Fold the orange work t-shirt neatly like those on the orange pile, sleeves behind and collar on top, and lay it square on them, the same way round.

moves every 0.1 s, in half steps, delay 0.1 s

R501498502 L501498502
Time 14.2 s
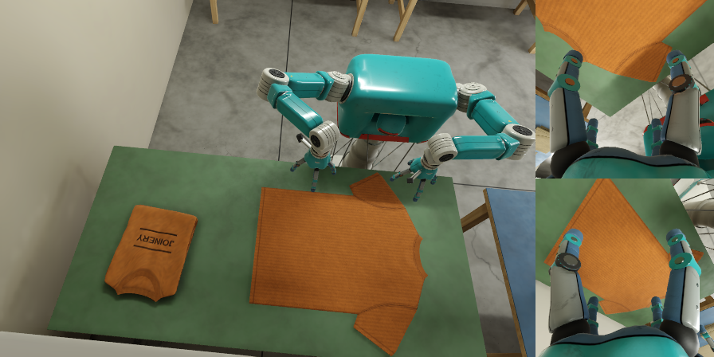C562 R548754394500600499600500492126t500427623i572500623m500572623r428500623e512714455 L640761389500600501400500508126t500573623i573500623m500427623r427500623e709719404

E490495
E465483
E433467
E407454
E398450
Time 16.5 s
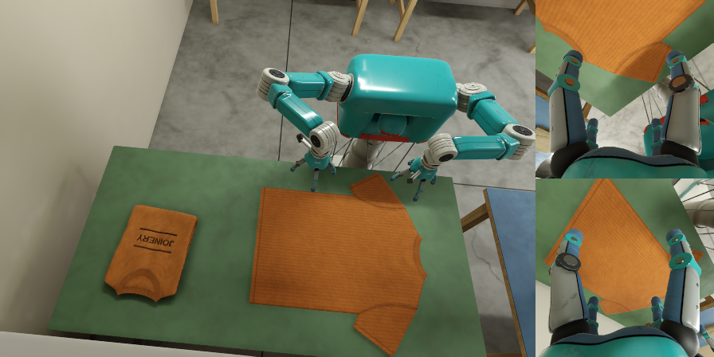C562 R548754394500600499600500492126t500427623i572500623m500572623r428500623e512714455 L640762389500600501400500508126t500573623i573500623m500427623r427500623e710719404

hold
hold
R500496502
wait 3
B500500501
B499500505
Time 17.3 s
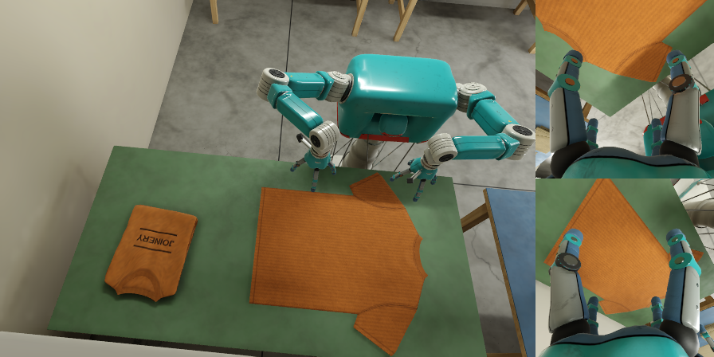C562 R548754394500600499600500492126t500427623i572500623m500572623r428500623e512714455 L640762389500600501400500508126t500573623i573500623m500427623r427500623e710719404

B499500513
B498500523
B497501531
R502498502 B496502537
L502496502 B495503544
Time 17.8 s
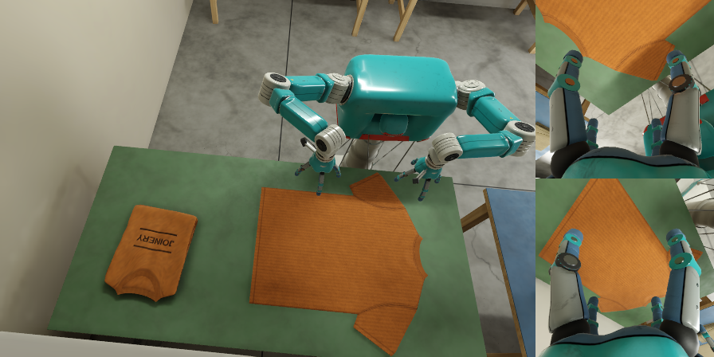C562 R555754389500600499600500499126t500427623i572500623m500572623r428500623e515714446 L646761390500600501400500501126t500573623i573500623m500427623r427500623e716719411

B495504551
B495506558
R502498498 B494507564
B493509571
L502498502 B493511578
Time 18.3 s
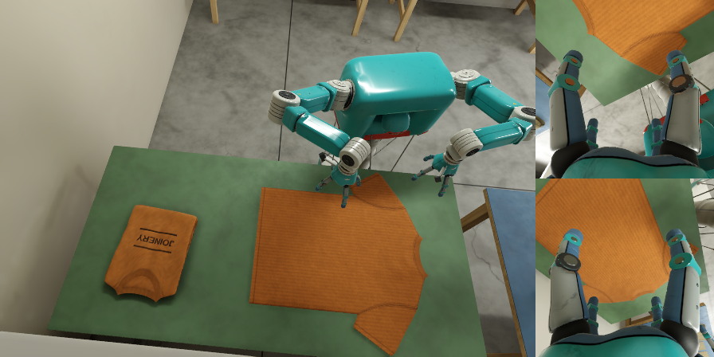C562 R574754376500600499598500517126t500427623i572500623m500572623r428500623e525714424 L664761395500600501402500483126t500573623i573500623m500427623r427500623e728719429

B493513585
R502498499 B493515590
B493517595
B494519599
R502498501 B495521602
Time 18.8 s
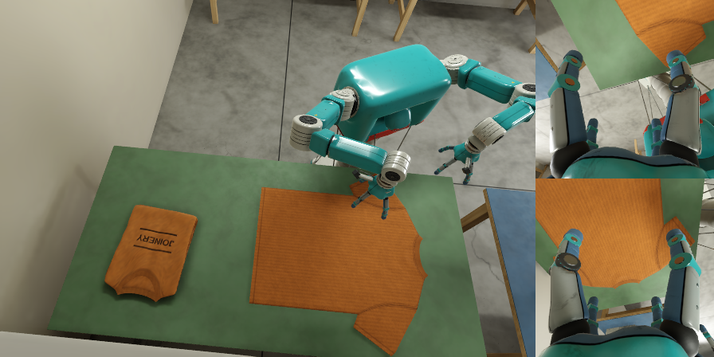C562 R604754366500600499590500543126t500427623i572500623m500572623r428500623e545714398 L686761408500600501410500457126t500573623i573500623m500427623r427500623e740719459

B495523600
B495526596
B495529592
B495532588
B494534586
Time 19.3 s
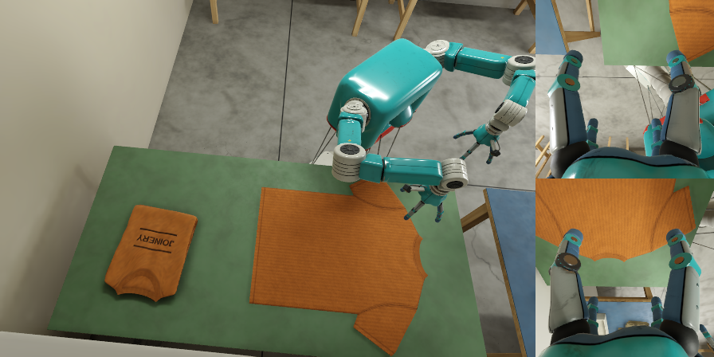C562 R644754362500600499573500569126t500427623i572500623m500572623r428500623e578714374 L708761428500600501428500431126t500573623i573500623m500427623r427500623e744719492

L501498501 B494536583
B495539579
R500498500 B495541573
B495544560
B495546554
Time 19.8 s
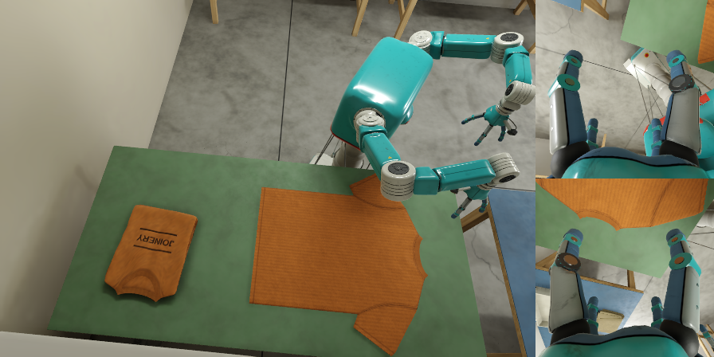C562 R679754368500600499551500586126t500427623i572500623m500572623r428500623e611714362 L724762449499600500449500414126t500573623i573500623m500427623r427500623e740719520

R496496500 B495548547
R501498502 B495550536
L498498496 B495551533
B495553528
B496555515
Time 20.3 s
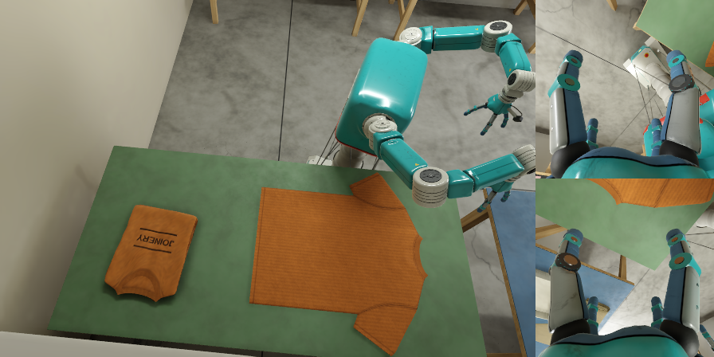C562 R698754376501600500537500593126t500427623i572500623m500572623r428500623e630714359 L729761462499600500464500407126t500573623i573500623m500427623r427500623e735719533

R497498499 B496555508
B494556500
R496496499 B484557495
B468554514
B455551526
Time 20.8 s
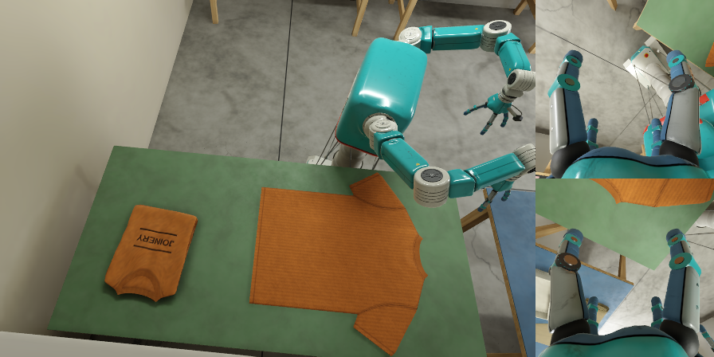C562 R692754375500600500539500592126t500427623i572500623m500572623r428500623e620714361 L725762461499600501461500408126t500573623i573500623m500427623r427500623e731719533

B446550526
B440549526
B438548527
B440547527
B446546527
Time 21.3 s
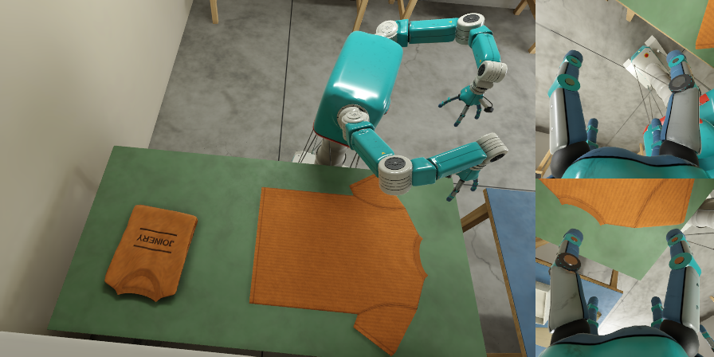C562 R666754387501600500539500592126t500427623i572500623m500572623r428500623e594714373 L699761472499600500461500408126t500573623i573500623m500427623r427500623e704719544

B457545527
B470545528
B483545527
B491545523
B494545510
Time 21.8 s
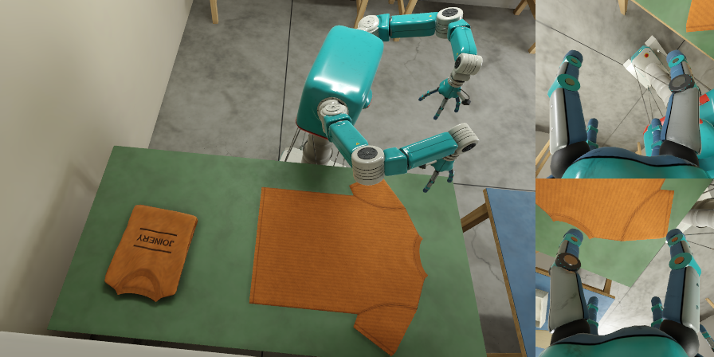C562 R655753394501600500537500593126t500427623i572500623m500572623r428500623e587714377 L686761480500600500463500407126t500573623i573500623m500427623r427500623e693719552

B494546489
R490496497 B493546476
L488494498 B491544476
B490542479
B490540473
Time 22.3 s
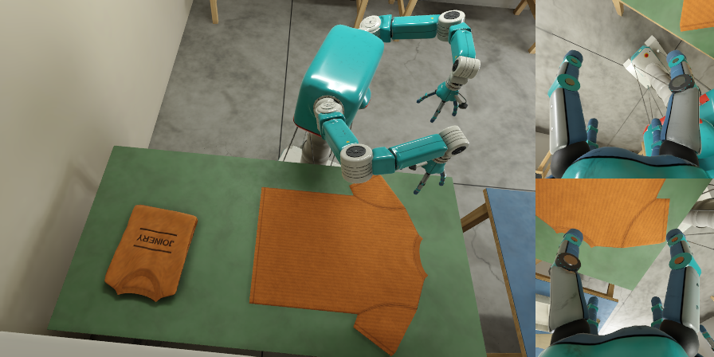C562 R640753389501600500546500589126t500427623i572500623m500572623r428500623e568714380 L680761472499600500454500411126t500573623i573500623m500427623r427500623e695719540

B490539467
R496496500 B489537464
B488534460
B488532454
R497498500 L499498498 B489530449
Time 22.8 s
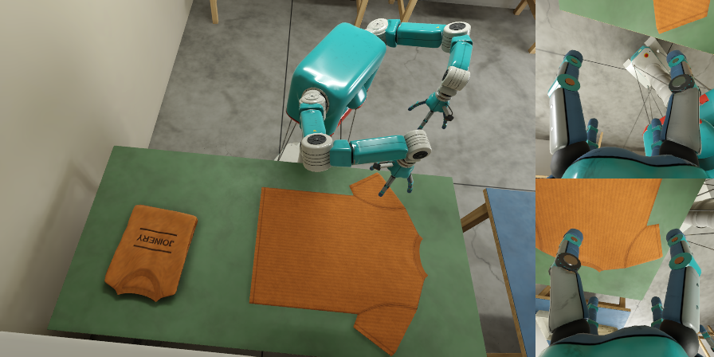C562 R609753386501600499564500577126t500427623i572500623m500572623r428500623e534714393 L666761458499600501436500423126t500573623i573500623m500427623r427500623e694719521

B489527446
R500498500 B488524442
R500498500 B488521440
B490518441
B490515437
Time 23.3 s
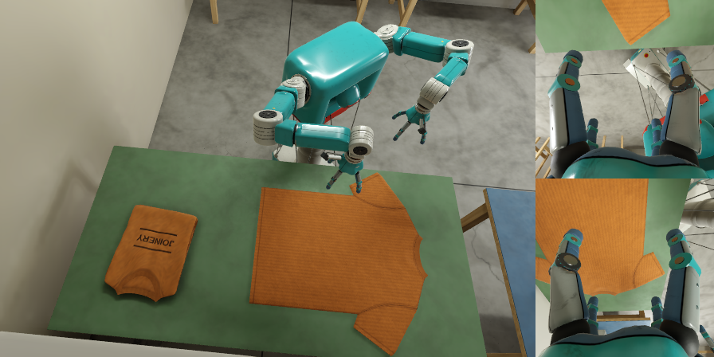C562 R568753391501600499583500556126t500427623i572500623m500572623r428500623e499714419 L643761444500600501417500444126t500573623i573500623m500427623r427500623e687719497

L501500498 B491514430
R496496503 B492511430
B492507431
L501498498 B493506427
R498498499 B494503426
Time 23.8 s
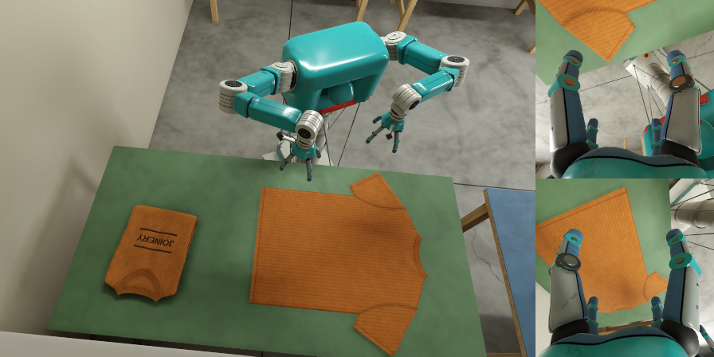C562 R531754406500600499595500531126t500427623i572500623m500572623r428500623e472714452 L618762437500600501405500469126t500573623i573500623m500427623r427500623e675719475

B495501429
B496499431
B496497433
B497495438
B497492445
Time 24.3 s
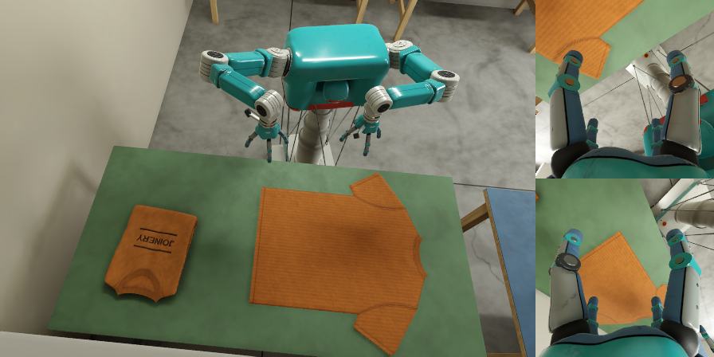C562 R503754426500600499600500507126t500427623i572500623m500572623r428500623e457714484 L594761435500600501400500493126t500573623i573500623m500427623r427500623e660719458

B497491452
B497489458
R502498500 B497488465
B497486474
B498485480
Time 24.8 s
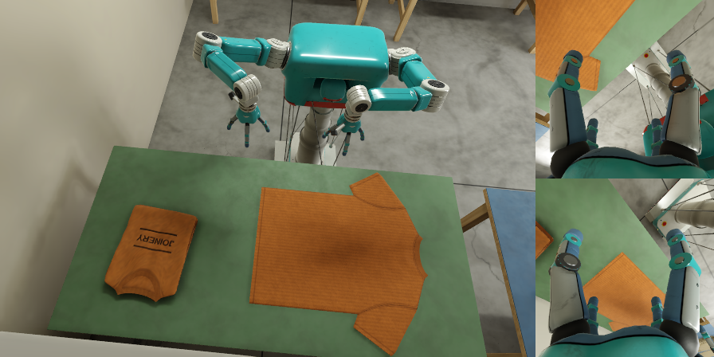C562 R489754440500600499600500492126t500427623i572500623m500572623r428500623e453714502 L581761435500600501400500508126t500573623i573500623m500427623r427500623e650719450

B498484488
R502496502 L502496504
hold
R500496500 L502498500
hold
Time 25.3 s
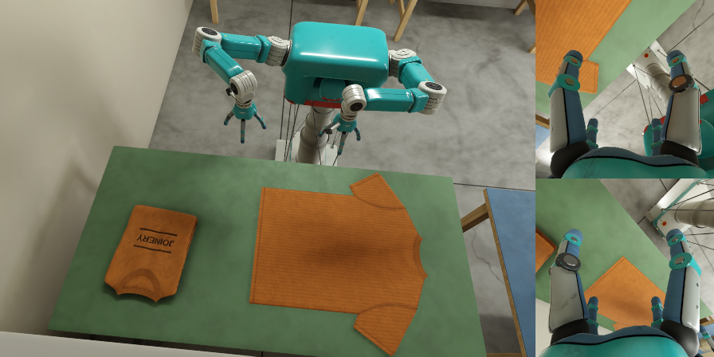C562 R487754443500600499599500489126t500427623i572500623m500572623r428500623e453714505 L579761436500600501401500510126t500573623i573500623m500427623r427500623e649719449

L498498502
hold
hold
B500500500
Li504500498r496500498
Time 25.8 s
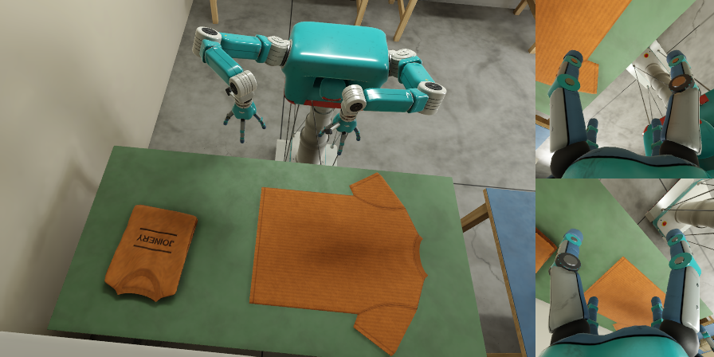C562 R487754443500600499599500489126t500427623i572500623m500572623r428500623e452714505 L578762436500600501401500510126t500573623i573500623m500427623r427500623e648719449

Li511500494r489500494
Li516500491r484500491
Li519500488r481500488
hold
Li509500493r491500493
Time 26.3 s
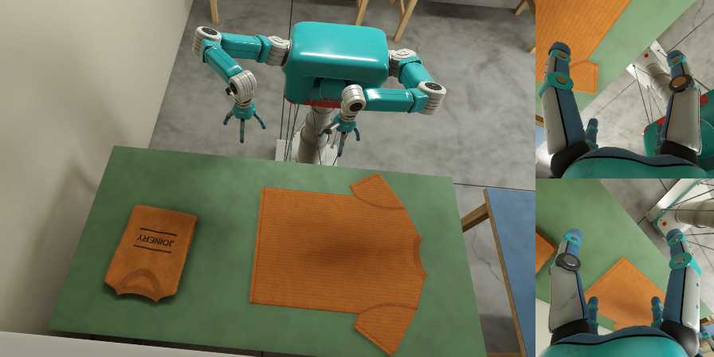C562 R487754443500600499599500489126t500427623i572500623m500572623r428500623e452714505 L578761436500600501401500511126t500573623i590500614m500427623r410500614e648719449

hold
hold
hold
Ri504500498r496500498
Ri512500494r488500494
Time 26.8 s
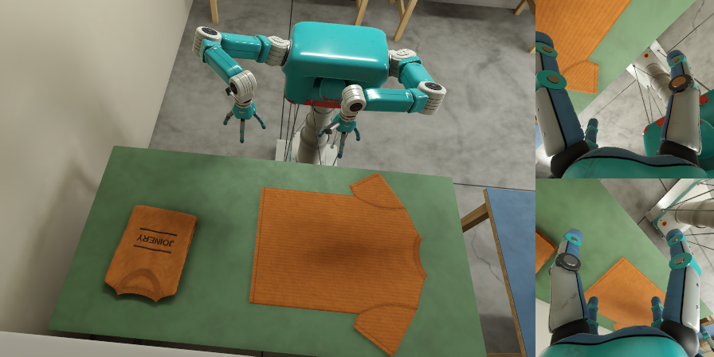C562 R487754443500600499599500489126t500427623i572500623m500572623r428500623e452714505 L578761436500600501401500511126t500573623i596500609m500427623r404500609e648719449

Ri512500494r488500494
Ri518500488r482500488
Ri515500489r485500489
hold
hold
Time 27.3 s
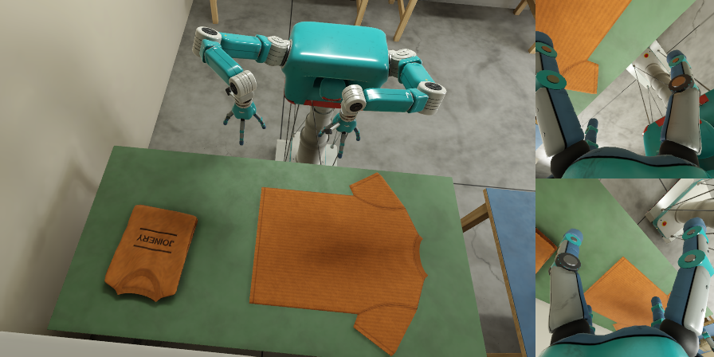C562 R487754443500600499599500489126t500427623i592500611m500572623r408500611e452714505 L578761436500600501401500511126t500573623i596500609m500427623r404500609e648719449

hold
R508502495t500504500m500496500 L514500501t500496500m500504500
R513506487t500512500m500488500 L528504499t500488500m500512500
R520512480 L542510496t500488500m500512500
R524520475t500510500m500490500 L550514497t500490500m500511500
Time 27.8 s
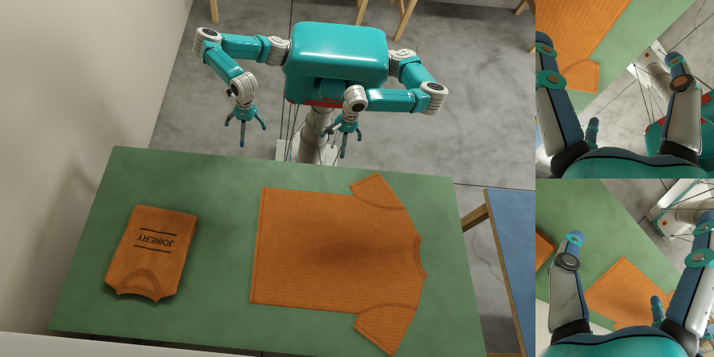C562 R489755441500600499599500489116t500435624i596500609m500565624r404500609e454714502 L582762436500600501401500511117t500565624i596500609m500435624r404500609e654720448

R525526471t500507500m500490500 L558518496t500493500m500511500
R529528469t500506500m500489500 L564522495t500494500m500511500
R529530469t500505500m500489500 L564524495t500495500m500511500
R527532471t500506500m500489500 L560526496t500494500m500511500
R525534471t500507500m500489500 L558528496t500493500m500511500
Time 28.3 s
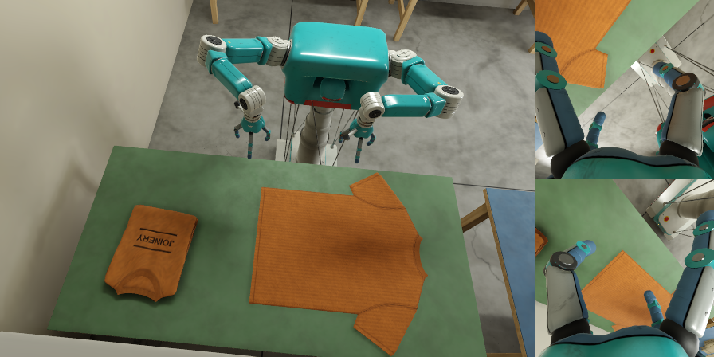C562 R496763432500600499599500489090t500446623i596500609m500550624r404500609e459716493 L598769434500600501401500511090t500554624i596500609m500451623r404500609e670725449

R525536473500498500500t500508500m500489500 L556530496t500492500m500512500
R526538475t500508500m500488500 L554532494t500492500m500512500
R524540475t500508500m500495500 L552534495t500492500m500505500
R522540478t500507500m500494500 L548534497t500493500m500505500
R520540480t500511500 L544534497498500500500t500492500m500502500
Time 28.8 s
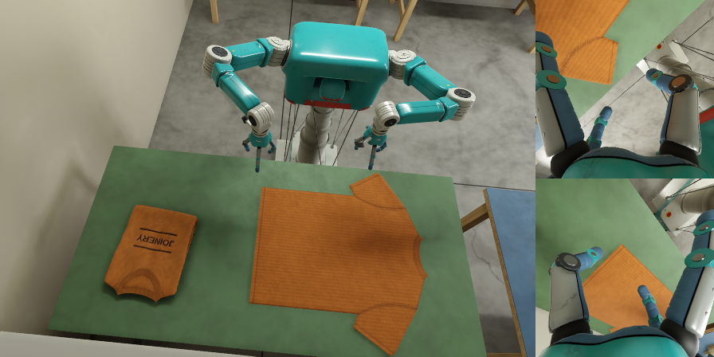C562 R503774425500600500600500490065t500457624i596500609m500536624r404500609e464721485 L613778432500600501401500510065t500542624i596500609m500464624r404500609e683730452

R520542482t500508498i500500501m500485496r500500501 L542536496t500492498i499500501m500516496r501500501
R518544482t500503499i501500500m500498499r499500500 L540536498t500497500i501500500m500502500r499500500
R518544482t500505499m500494498 L538538498t500494499i500500501m500507498r500500501
R516544484t500502501m500505501 L534540496t500498500i501500500m500494501r499500500
R517546486m500504501 L532542497t500498500e528514513
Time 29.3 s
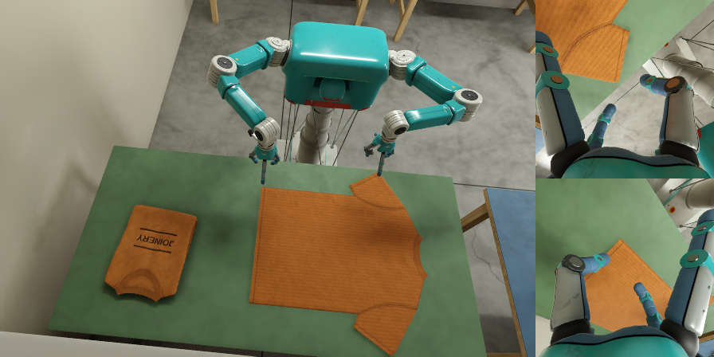C562 R508787419500600500600500490047t500467622i597500608m500528622r403500608e468726478 L624789431500600500401500510048t500534623i596500609m500472622r404500609e693736455

R515550488 L530544499
R513554489e514520482 L530546499
R513556489 L528552499
R513558489 L526554497
R513560491500500498500 L522554498
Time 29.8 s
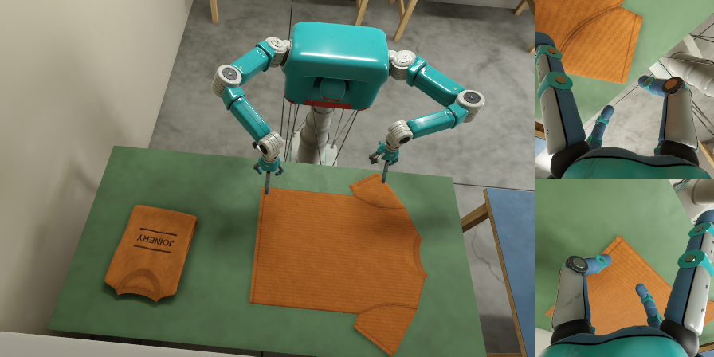C562 R512802415499600500600500490051t500468623i596500609m500532623r404500609e472733473 L632803430500600500401500510052t500533623i595500609m500468623r405500609e699742458

R509556493 L518552498
R508550495 L516548500
R506538497 L512536501
R504526500 L508524501
R502512500 L502512502
